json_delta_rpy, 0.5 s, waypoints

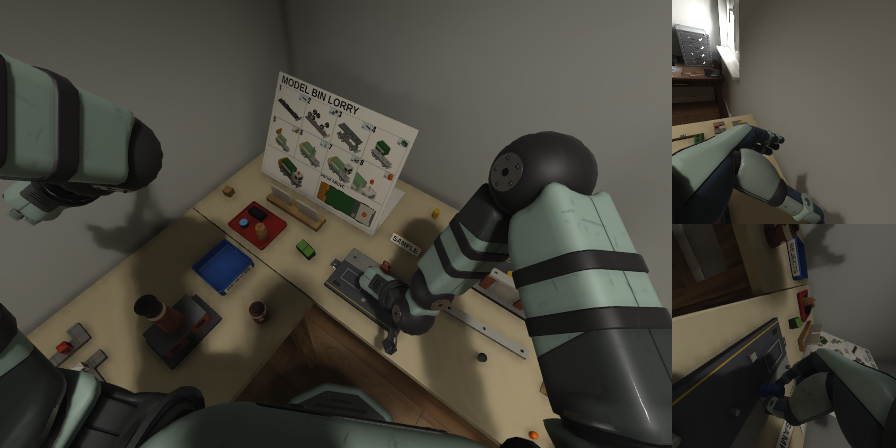R 410 -52 895, 42 -23 -88, 51 86 1, 7, tips 13 25 104, 13 51 105, 6 38 52, -9 36 47. L 361 452 1241, 66 55 -51, 72 -65 24, 81, tips 13 10 103, 18 -89 104, 3 -89 105, -11 -90 102. Base. Head 8 56. Camera 124 10 1565, 55 7 -83, 13 -99 0

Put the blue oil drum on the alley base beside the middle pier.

{"right": {"position": {"x": 0.9, "y": -0.1, "z": -9.6}, "rotation": {"roll": 0.0, "pitch": -0.1, "yaw": 0.1}, "grip": 0.00, "thumb": {"thumb_x": 0.8, "thumb_y": 7.0, "thumb_z": -2.0}, "index": {"index_x": 0.8, "index_y": -6.5, "index_z": -2.3}, "middle": {"middle_x": 0.0, "middle_y": 0.0, "middle_z": -0.1}, "ring": {"ring_x": 0.0, "ring_y": 0.0, "ring_z": -0.1}}, "left": {"position": {"x": 0.1, "y": 0.2, "z": -0.1}, "rotation": {"roll": 0.0, "pitch": -0.1, "yaw": 0.0}}, "base": {"forward": -0.2, "left": 0.1, "turn_left": 0.0}}
